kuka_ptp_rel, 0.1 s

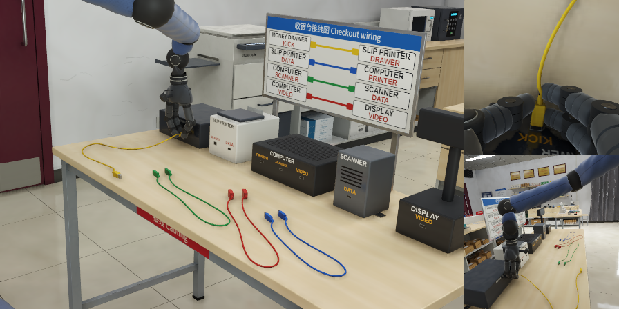R joints 60 53 -80 92 -72 -20 35, 740 -407 851, 6 0 -100, 2 100 0, 6, tips 0 -18 176, 15 7 178, -15 12 177. Torso joints 890. Base. Camera -624 -1896 1426, 70 64 -31, 68 -73 4

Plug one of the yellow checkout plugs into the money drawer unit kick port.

GRIP(0.0)
